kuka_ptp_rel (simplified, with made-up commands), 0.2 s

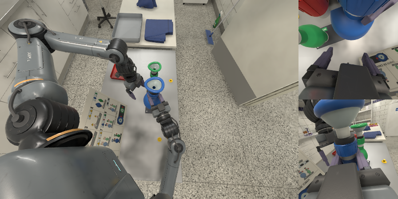R joints -2 -5 -34 103 -39 -15 5, 383 223 965, 33 95 -1, 95 -33 0, 47. L joints 96 82 -109 129 -66 -1 62, 346 322 905, 7 -25 -97, -96 -28 0, 94. Torso joints 399. Base. Head 49 67. Camera 198 44 1508, 25 29 -92, 76 -65 0

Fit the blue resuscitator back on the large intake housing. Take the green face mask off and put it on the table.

R: PTP_REL {A1 -0.15, A2 0.18, A3 -0.02, A4 -0.69, A5 0.16, A6 0.75, A7 -0.53}
R: GRIP(36.5)
